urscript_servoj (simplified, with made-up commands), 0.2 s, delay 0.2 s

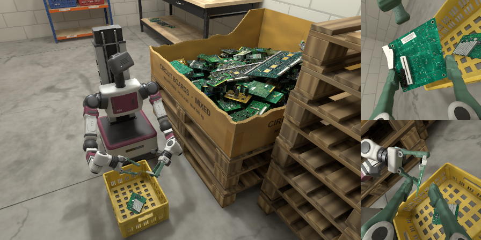R joints 42 22 63 -105 81 159, 573 -91 345, 27 80 -53, 56 -58 -59, 34. L joints 41 7 53 -112 60 -120, 608 5 284, 43 -79 -44, -73 -2 -68, 95. Torso joints 109. Camera 1573 -299 1418, -72 36 -59, 44 90 0
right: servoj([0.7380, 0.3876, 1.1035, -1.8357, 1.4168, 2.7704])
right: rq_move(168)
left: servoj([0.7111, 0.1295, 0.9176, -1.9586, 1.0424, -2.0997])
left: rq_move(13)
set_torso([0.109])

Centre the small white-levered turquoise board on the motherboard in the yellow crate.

right: servoj([0.7421, 0.3628, 1.0839, -1.8526, 1.3996, 2.7562])
left: servoj([0.7114, 0.1292, 0.9169, -1.9574, 1.0424, -2.1005])
left: rq_move(43)
